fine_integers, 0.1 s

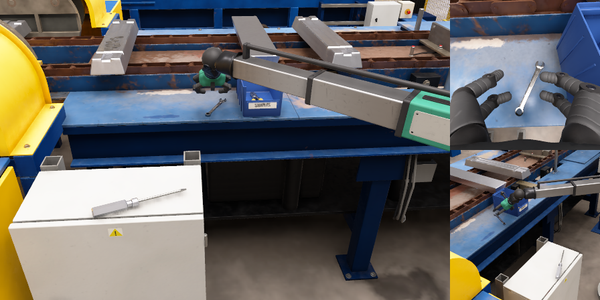R 735 -825 1043, -1 -71 -70, -100 1 0, 56, tips 18 -42 145, 18 30 132, -18 32 134, -18 -31 132. Camera 802 620 1644, -7 -85 -52, -100 8 0
73516,-82530,104263,17386,-17636,7314,5646,1842,-4244,14460,1842,3002,13180,-1842,3233,13380,-1842,-3082,13241

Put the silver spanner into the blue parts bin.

72675,-83774,102058,16514,-19754,5759,3961,1842,-3189,13245,1842,2203,13047,-1842,2302,13022,-1842,-2294,13068
